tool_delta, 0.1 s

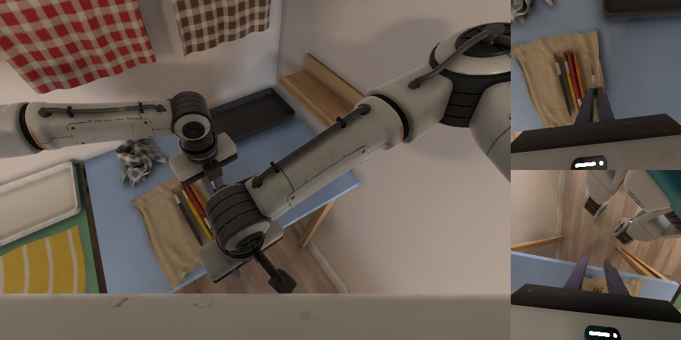R -19 508 104, 1 100 0, -84 1 -54, 40. L -103 514 280, 1 100 1, 82 -1 57, 11. Base. Head 0 56. Camera 570, 0 83 56, 100 0 0

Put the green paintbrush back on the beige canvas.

L513475503501500500495 B500500500
